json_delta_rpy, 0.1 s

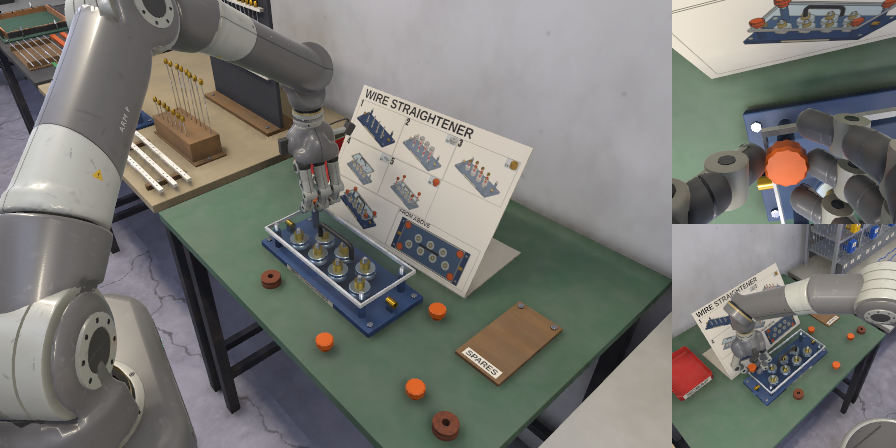R 555 441 94, -1 0 -100, -4 -100 0, 26, tips 0 -24 177, 30 17 176, 0 25 179, -30 17 176. Base. Camera 161 -420 725, 37 71 -60, 88 -48 -4

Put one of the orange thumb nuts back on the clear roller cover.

{"arm": {"position": {"x": 0.5, "y": -1.3, "z": -0.1}, "rotation": {"roll": -0.1, "pitch": 0.2, "yaw": -12.2}, "grip": 0.07}}
